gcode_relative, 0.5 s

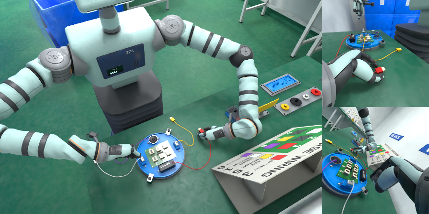R 453 -92 120, 14 38 -91, 31 86 41, 0, tips 18 37 68, 15 39 104, 5 36 62. L 415 218 11, -69 -9 -72, -13 99 0, 16, tips 13 -19 104, 13 -60 105, 5 -37 63. Base. Camera 774 -98 771, -59 22 -78, 42 91 -6

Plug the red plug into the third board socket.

T2 G91 G1 X-0.6 Y-0.4 Z0.2 A0.0 B0.0 C0.0 S5.8
T2 M100 (thumb) 0.0 -4.1 0.1
T2 M100 (index) 0.5 7.0 0.2
